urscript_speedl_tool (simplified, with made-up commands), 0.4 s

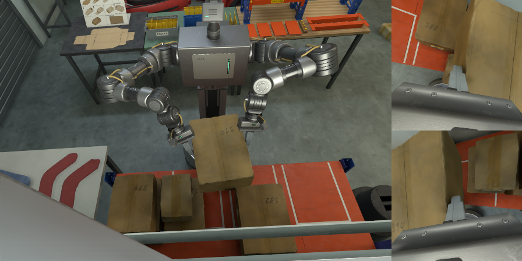R -77 931 485, 37 86 -36, -92 29 -26, 0. L 182 930 523, -12 89 -44, -98 -16 -6, 0. Base. Camera 1318, -5 84 54, 100 6 0

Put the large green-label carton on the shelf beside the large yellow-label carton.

right: speedl(in_tool([0.000, 0.000, 0.000, 0.00, 0.00, 0.00]), a=5)
right: rq_move(255)
left: speedl(in_tool([0.000, 0.000, 0.000, 0.00, 0.00, 0.00]), a=5)
left: rq_move(255)
set_base([-0.039, -0.001, 0.104])
